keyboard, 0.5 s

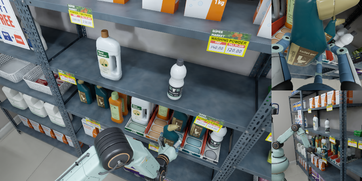R 210 926 581, 51 25 82, 85 0 -53, 74, tips 0 -78 145, 18 20 147, -19 22 148. Base. Camera 1071, 0 69 72, 100 0 0

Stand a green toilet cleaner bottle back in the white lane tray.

> d92 r3 s28 x15
